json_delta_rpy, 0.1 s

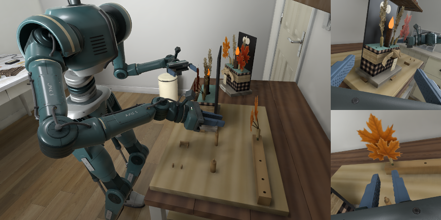R 581 -140 141, 90 30 -31, 29 -95 -5, 22. L 388 243 164, 58 -81 1, -81 -58 -1, 110. Base. Camera 594 -761 545, -27 82 -50, 96 27 -7

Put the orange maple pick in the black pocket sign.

{"right": {"position": {"x": 18.1, "y": 1.1, "z": -8.1}, "rotation": {"roll": -0.6, "pitch": 0.3, "yaw": 0.3}}}
